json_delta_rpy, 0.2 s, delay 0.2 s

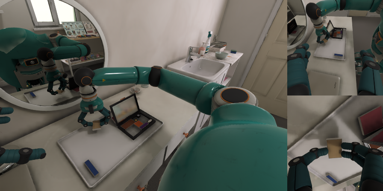R 548 -71 824, -3 -3 -100, -61 -79 4, 29, tips 0 -24 129, 12 21 131, -12 21 131. L 429 170 1055, 7 -84 -54, -100 -3 -8, 126, tips 0 75 145, 12 -74 147, -12 -74 147. Base. Camera 125 177 1266, 49 -70 -52, -80 -59 4

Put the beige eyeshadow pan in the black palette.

{"right": {"position": {"x": -33.8, "y": -35.2, "z": 3.1}, "rotation": {"roll": 0.3, "pitch": -1.0, "yaw": 5.6}, "grip": 0.11}}
